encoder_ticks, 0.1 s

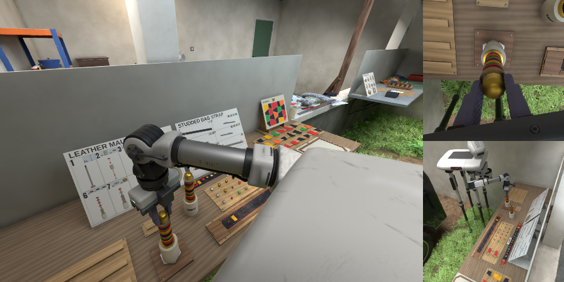R joints 107 110 -71 128 -63 92 23, 513 -210 994, 0 0 -100, 3 -100 0, 29. Torso joints 575. Base. Head -51 30. Camera 227 -70 1391, 55 -67 -50, -77 -63 0
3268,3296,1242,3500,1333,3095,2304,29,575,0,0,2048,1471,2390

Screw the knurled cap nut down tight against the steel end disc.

3269,3305,1239,3499,1337,3090,2626,24,574,0,0,2048,1471,2390
